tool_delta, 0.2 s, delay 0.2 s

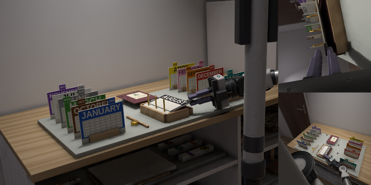R 158 349 1160, -97 18 -14, 17 98 11, 13. Base. Camera 418, -2 26 97, 100 8 0

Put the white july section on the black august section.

R497472469499497495500 B500500500
